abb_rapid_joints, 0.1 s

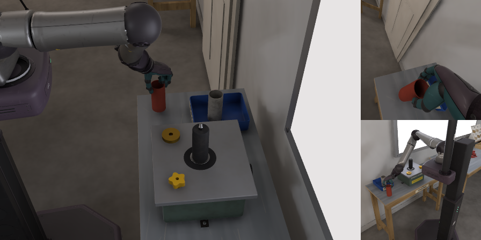R joints 11 86 45 104 26 -41 -76, 473 254 121, 0 0 -100, 85 53 0, 45, tips 15 16 124, 23 77 125, 6 76 125, -10 40 61, -21 40 55. Torso joints 874. Camera 338 -938 1098, 13 71 -69, 98 -19 -1
MoveAbsJ [11.3,85.8,44.9,104.3,26.5,-40.9,-75.6], vmax, fine, tool0;
g_MoveTo 45.3;
Set_thumb [15.3,15.9,124.0];
Set_index [23.5,76.6,125.1];
Set_middle [6.5,75.9,125.2];
Set_ring [-10.1,40.3,61.0];
Set_little [-20.8,39.8,55.2];
Set_torso [873.6];

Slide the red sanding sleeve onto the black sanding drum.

MoveAbsJ [16.7,78.3,46.9,111.0,31.5,-42.1,-75.2], vmax, fine, tool0;
g_MoveTo 30.7;
Set_thumb [16.0,28.4,122.1];
Set_index [22.7,69.7,124.1];
Set_middle [6.4,69.1,123.5];
Set_ring [-10.1,40.7,58.3];
Set_little [-20.8,39.5,53.4];
Set_torso [872.3];
